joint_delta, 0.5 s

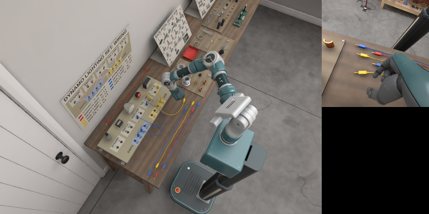R joints 87 53 -125 84 -79 81 48, 429 -365 67, 12 -31 -94, -95 23 -19, 13, tips 15 27 124, 15 67 126, 7 43 74, -10 40 66, -21 39 59. Torso joints 877. Base. Camera 161 444 1482, 21 -41 -89, -87 -49 2

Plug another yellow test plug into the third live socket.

R375420501495290595483499t500500500i500500500m499500499r500500500l501500500 B500500500
